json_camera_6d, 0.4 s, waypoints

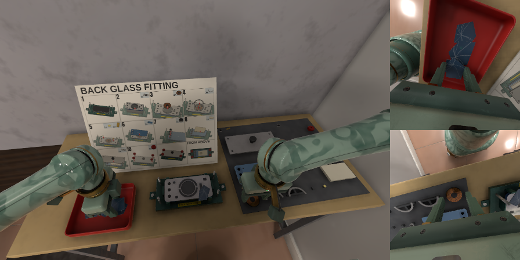R 176 197 496, 0 66 75, -99 9 -8, 50. L -240 222 497, 1 70 71, -18 -70 69, 41. Base. Head -7 49. Camera 546, 0 -66 -75
{"right": {"position": [0.176, 0.197, 0.496], "rotation": [0.113, 0.743, -0.659, -0.994, 0.085, -0.075], "gripper": 0.050}, "left": {"position": [-0.240, 0.222, 0.497], "rotation": [-0.983, 0.141, -0.119, -0.184, -0.697, 0.693], "gripper": 0.041}, "base": [0.000, 0.000, 0.000], "head": [-0.119, 0.849]}

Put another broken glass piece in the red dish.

{"right": {"position": [0.176, 0.197, 0.496], "rotation": [0.114, 0.743, -0.659, -0.994, 0.086, -0.075], "gripper": 0.050}, "left": {"position": [-0.240, 0.225, 0.500], "rotation": [-0.983, 0.135, -0.126, -0.184, -0.698, 0.692], "gripper": 0.052}, "base": [0.000, 0.000, 0.000], "head": [-0.119, 0.849]}
